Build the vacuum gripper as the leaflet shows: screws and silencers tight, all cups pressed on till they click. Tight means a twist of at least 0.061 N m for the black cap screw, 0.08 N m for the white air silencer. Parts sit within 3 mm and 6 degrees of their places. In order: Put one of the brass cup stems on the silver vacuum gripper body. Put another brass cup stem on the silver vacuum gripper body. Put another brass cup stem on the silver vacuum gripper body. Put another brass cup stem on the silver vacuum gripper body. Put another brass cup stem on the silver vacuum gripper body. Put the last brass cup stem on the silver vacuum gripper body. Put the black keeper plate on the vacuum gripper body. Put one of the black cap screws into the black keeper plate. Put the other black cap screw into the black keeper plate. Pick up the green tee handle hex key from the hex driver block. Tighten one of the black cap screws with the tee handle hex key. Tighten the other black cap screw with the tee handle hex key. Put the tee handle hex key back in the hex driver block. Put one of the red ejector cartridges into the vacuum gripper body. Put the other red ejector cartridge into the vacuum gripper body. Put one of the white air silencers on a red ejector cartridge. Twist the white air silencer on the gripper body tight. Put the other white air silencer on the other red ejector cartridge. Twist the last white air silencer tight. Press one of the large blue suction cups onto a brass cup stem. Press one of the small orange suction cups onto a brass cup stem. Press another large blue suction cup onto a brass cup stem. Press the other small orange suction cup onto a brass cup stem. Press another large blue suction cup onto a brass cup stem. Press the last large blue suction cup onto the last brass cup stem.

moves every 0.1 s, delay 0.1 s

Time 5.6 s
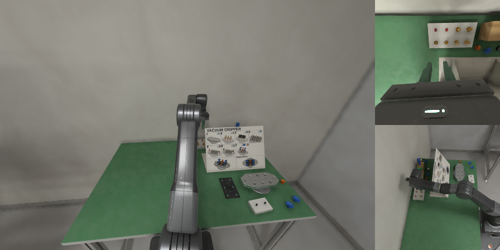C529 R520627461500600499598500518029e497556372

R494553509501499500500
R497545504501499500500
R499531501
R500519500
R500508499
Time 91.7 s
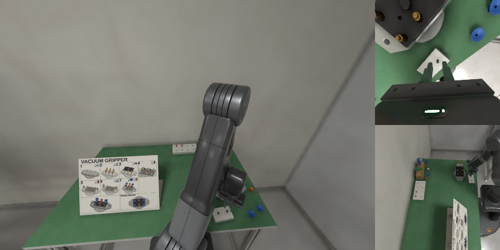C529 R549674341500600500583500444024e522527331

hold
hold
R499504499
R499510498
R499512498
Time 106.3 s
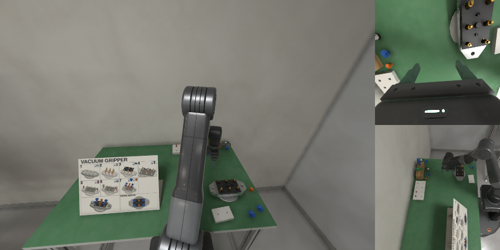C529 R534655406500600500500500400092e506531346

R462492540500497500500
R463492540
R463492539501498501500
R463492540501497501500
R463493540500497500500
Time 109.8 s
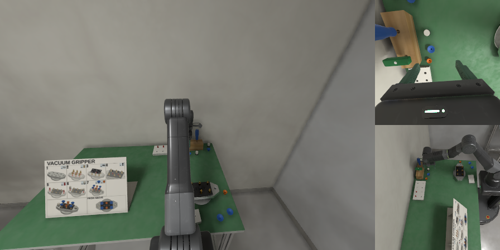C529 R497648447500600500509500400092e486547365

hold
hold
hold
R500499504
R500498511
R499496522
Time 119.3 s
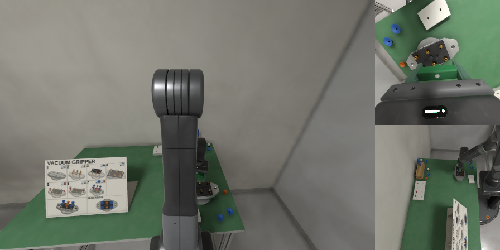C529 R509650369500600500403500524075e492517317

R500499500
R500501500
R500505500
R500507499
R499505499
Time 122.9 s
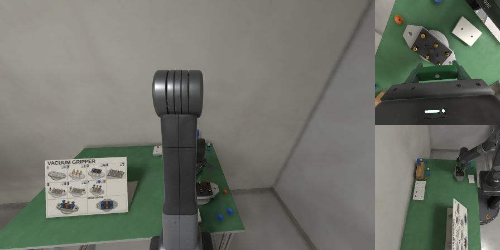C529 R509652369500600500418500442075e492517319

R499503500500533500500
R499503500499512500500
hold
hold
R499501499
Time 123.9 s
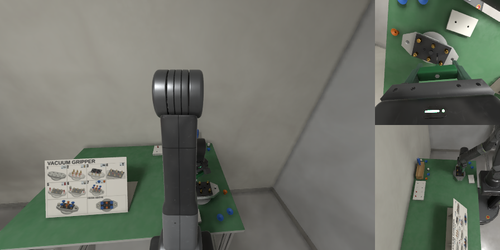C529 R509652369500600500421500439075e492517318

R499499500500444501500
R499499499500445501500
R499500499500445501500
R499500499500445500500
R499500499500445501500
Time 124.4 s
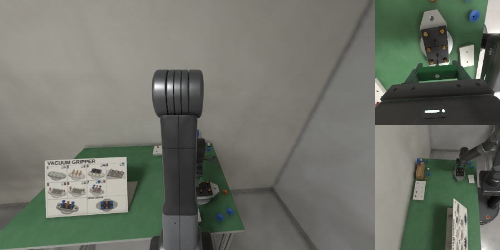C529 R509652369500600500513500401075e492517318

R499499499500444501500
R499499499500444501500
R499499499500445500500
R499500499500445500500
R499500499500445501500
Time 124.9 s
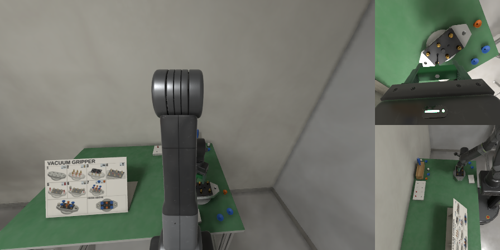C529 R509651368501600500592500461075e492517318

R499500500500445501500
R499500500500444501500
R499499499500444501500
R499499499500445501500
R499499499500445500500
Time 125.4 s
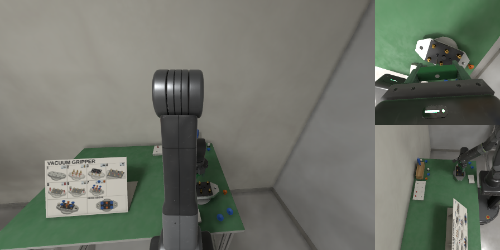C529 R509652368500600500580500560075e492517318

R499500499500445500500
R499500499500445501500
R499500500500444501500
R499500500500444500500
R499499499500445500500
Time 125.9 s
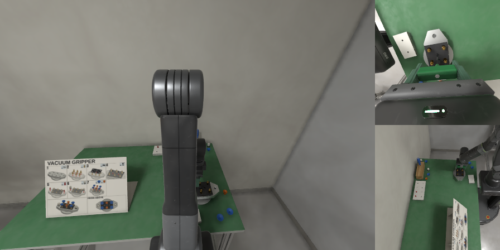C529 R509652369500600500488500599075e492517318

R499499499500445501500
R499499500500445501500
R499500500500445501500
R499500500500448500500
R499502499500467501500
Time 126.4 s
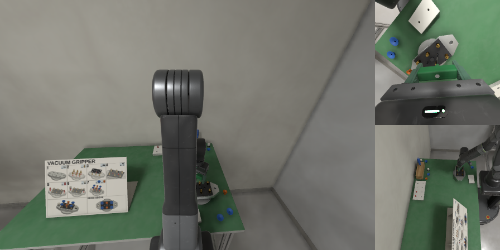C529 R509652369500600500409500541075e492517318

R499505499500492501500
R499504499500522501500
R499504499500545501500
R499504499500554501500
R499504499500556501500
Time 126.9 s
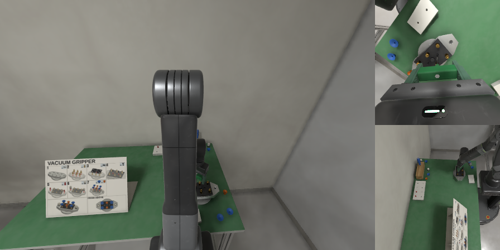C529 R509652369500600500421500561075e492517319

R499504499500557501500
R499504499500557501500
R499504499500557501500
R499504500499557501500
R499504500499556501500
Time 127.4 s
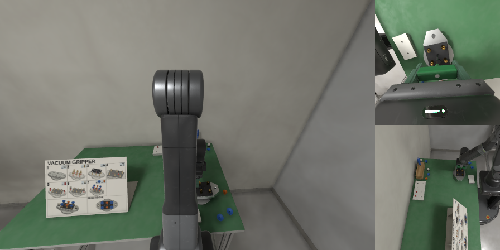C529 R509652369500600501513499599075e492517319

R499504499500556501500
R498504499500557500500
R498504499500557501500
R499504500500557501500
R499504500500557501500
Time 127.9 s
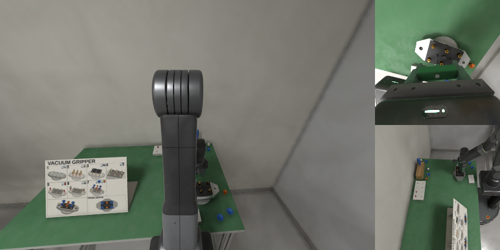C529 R509652369501600500596499529075e492517319

R499504500500557501500
R499504500500557501500
R499504500500557501500
R499504500500556501500
R499504500501556501500
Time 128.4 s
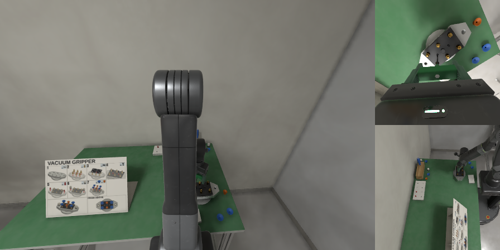C529 R509652369500600500580499440075e492517319

R499504500501557501500
R499504500500557501500
R499504500500557501500
R499504500501557501500
R499503499501557501500
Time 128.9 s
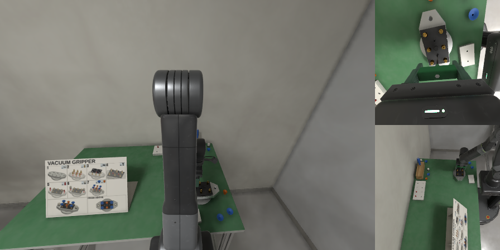C529 R509652369500600500488500401075e492517319

R499504500500557501500
R499504500500557501500
R499504500500557501500
R499503499500553501500
R499503499500533501500
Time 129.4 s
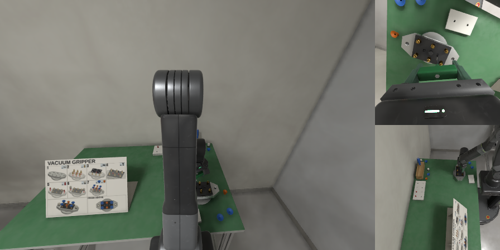C529 R509652369500600500408500460075e492517319

R499503499500513501500
hold
hold
R499501499
R499498499500497500500
R499498499500477500500
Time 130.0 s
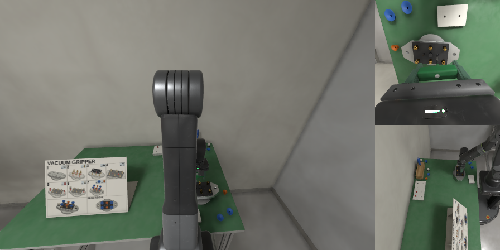C529 R509652369500600500402500478075e492517319

R499498499500456501500
R499498500500447501500
R499498500500445501500
R499498499500445501500
R499498499501445501500
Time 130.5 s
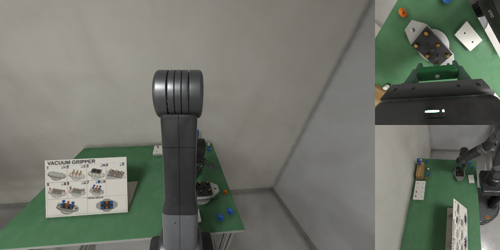C529 R509652369500600500452500412075e492517319

R499499499501445500500
R499499500500444500500
R499500500500444500500
R499500500500445501500
R499500499500445501500
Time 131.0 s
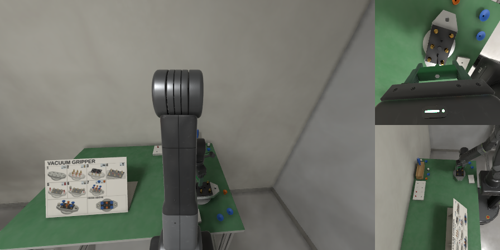C529 R509652369500600500552500415075e492517318

R499500499500445501500
R499499499500445501500
R499499499500444501500
R499500499500444500500
R499500499500445500500
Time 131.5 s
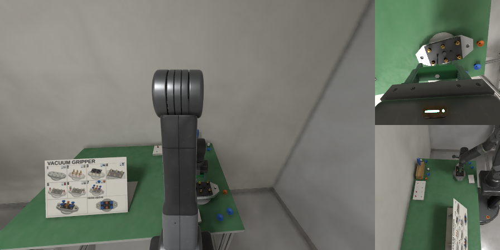C529 R509652368500600500600500502075e492517318

R499500499500445501500
R500499499500445501500
R499499499500445501500
R499500499500444500500
R499500500500444500500
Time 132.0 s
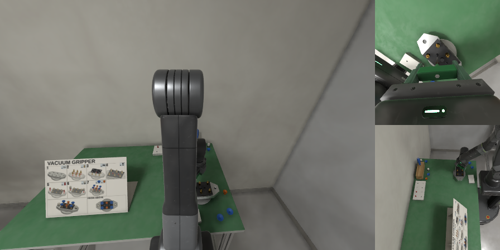C529 R509652368500600500549500587075e492517318

R499499500500445501500
R499499499500445501500
R499500499500444501500
R499500499500444500500
R499500499500445500500
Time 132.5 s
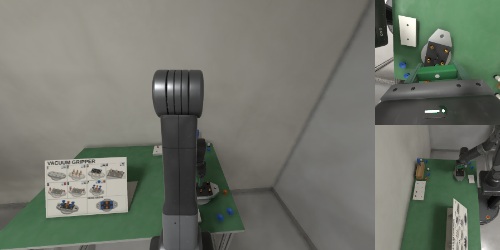C529 R509652369500600500449500586075e492517318

R499499499500445501500
R500500500500449501500
R499502500500468501500
R499504499500492500500
R499504499500521500500
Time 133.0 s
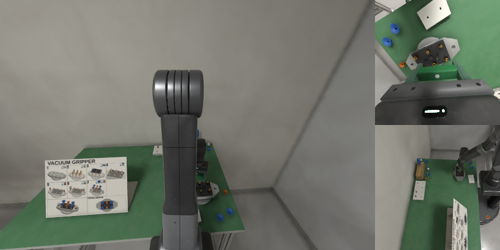C529 R509652369500600500403500524075e492517319

R499504499500544501500
R499503499500554501500
R499503499500557501500
R499503499500557501500
R499503499500556501500
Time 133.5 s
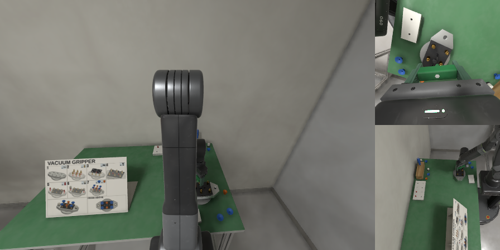C529 R509652369500600500453500588075e492517319

R499503499500556501500
R499503499500557501500
R499503500499557501500
R499503500499557501500
R499503499500557501500
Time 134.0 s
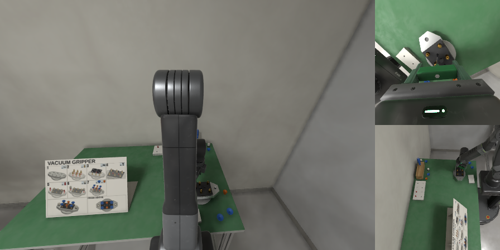C529 R509652369500600500552500585075e492517319

R498503499500557500500
R498503500500556501500
R499503500500556501500
R499503500500557501500
R499503500500557501500
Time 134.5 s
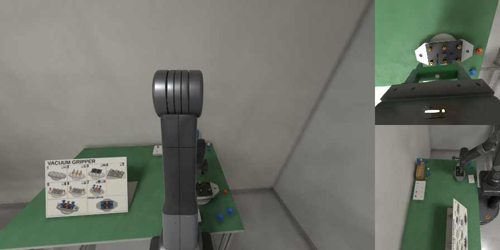C529 R509652369501600500600499498075e492517319

R499503500500557501500
R499503500501557501500
R499503500501556501500
R499503500500556501500
R499503500500557501500
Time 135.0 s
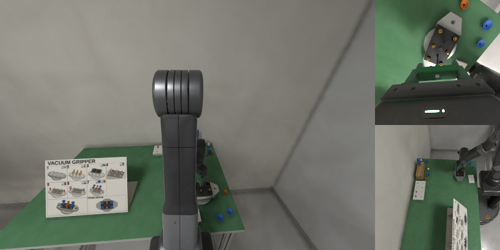C529 R509652369500600500549500413075e492517319

R499503500500557501500
R499503500501557501500
R499504500501557501500
R499503500500556501500
R499503500500556501500
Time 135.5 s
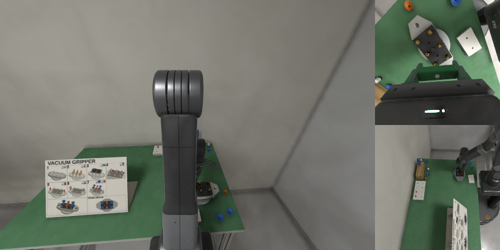C529 R509652369500600500449500414075e492517319

R499503500500557500500
R499503499500553500500
R499503499501534501500
hold
R499503500500503501500
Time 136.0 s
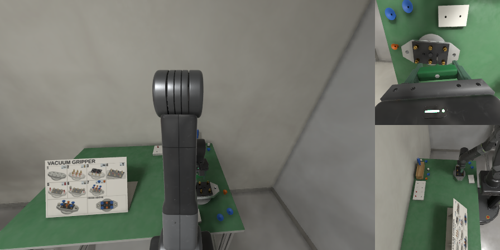C529 R509652369500600500403500478075e492517319

hold
hold
R499501499
R499498499500497501500
R499498499500477501500
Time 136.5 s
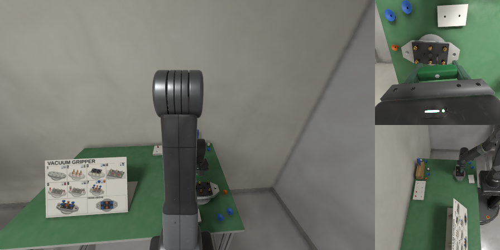C529 R509652369500600500402500478075e492517319

R499498500500456500500
R499498499500447500500
R499498499500445501500
R499498499500445501500
R499499499500445501500
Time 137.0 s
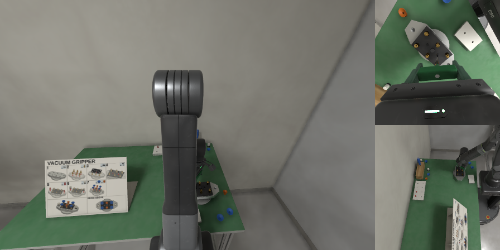C529 R509652369500600500452500412075e492517319

R499499499500445500500
R499499499500444500500
R499500500500444501500
R499500500500445501500
R499500499500445501500
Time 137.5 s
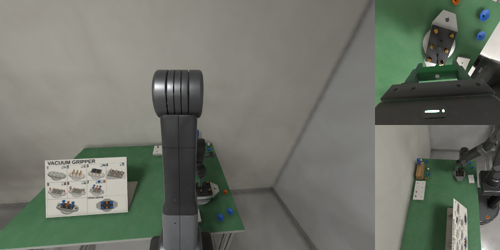C529 R509652369500600500560500420075e492517319

R499499499500445501500
R499499499500445501500
R499500499500444501500
R499500499500444501500
R499500499500445500500
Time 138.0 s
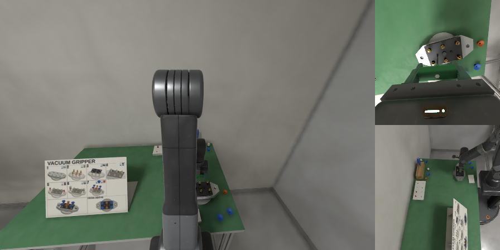C529 R509652369500600500600500502075e492517318

R499500499500445500500
R499499499500445501500
R499499499500445501500
R499499499500445501500
R499500499500444500500
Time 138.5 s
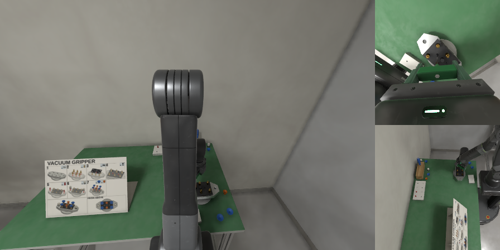C529 R509652368500600500549500587075e492517318

R499500499500444500500
R499500499500445501500
R499499500500445501500
R499499500500445501500
R499499500500444500500
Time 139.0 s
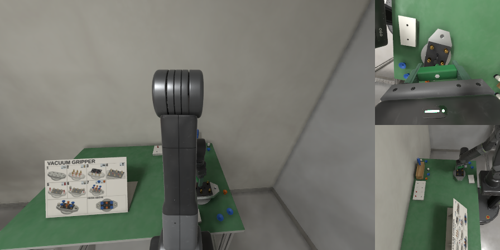C529 R509652369500600500449500586075e492517318

R499500499500444500500
R499500499500449501500
R500502499500468501500
R499505499500492501500
R499504499500521500500
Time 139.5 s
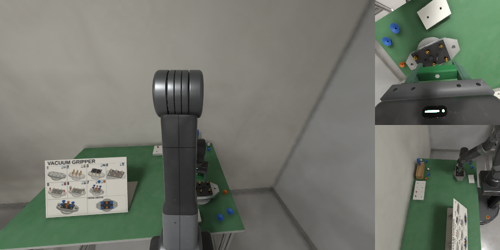C529 R509652369500600500403500523075e492517319

R499503499500544501500
R499503499500555501500
R499503499500557501500
R499503499499556501500
R499504500499556501500
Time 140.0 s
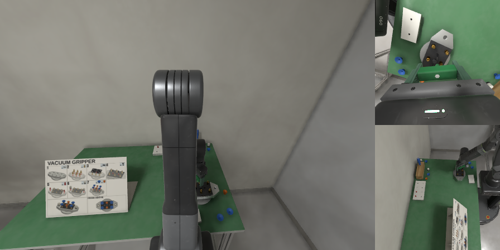C529 R509652369500600501453500588075e492517319

R499503499500557501500
R499503499500557501500
R499503499500557501500
R499503500500557501500
R498503500500556501500
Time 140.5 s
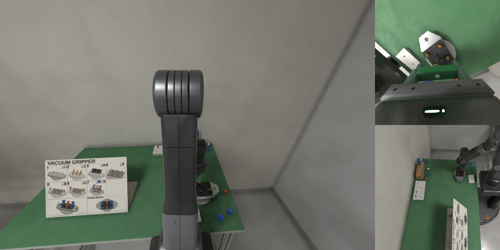C529 R509652369500600500552500585075e492517319

R498503500500556501500
R499503500500557501500
R499503500500557501500
R499503500500557501500
R499503500500556501500
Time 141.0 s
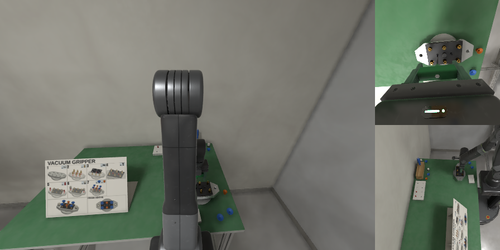C529 R509652369500600500600500498075e492517319

R499503500500556501500
R499503500500557501500
R499503500500557501500
R499503500500557501500
R499503500500557501500
